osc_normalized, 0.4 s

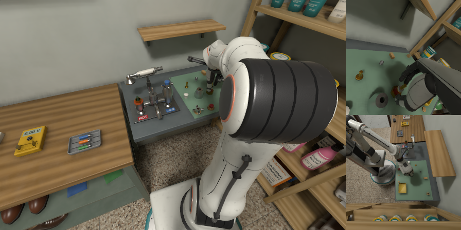R 585 -278 918, 5 -5 -100, 67 -74 7, 45, tips 21 33 177, 34 100 178, 9 100 178, -14 57 94, -30 55 84. Base. Head -17 49. Camera 16 132 1416, 63 -20 -75, -30 -96 0

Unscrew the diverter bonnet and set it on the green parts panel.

[-0.002, 0.041, 0.294, -0.015, 0.002, 0.027, 0.30, 0.000, 0.000, 0.000, 0.000, 0.000, 0.000, 0.000, 0.000, 0.000, 0.000, 0.000, 0.000, 0.000, 0.000, 0.000, 0.000, 0.000, 0.000, 0.000, 0.000]
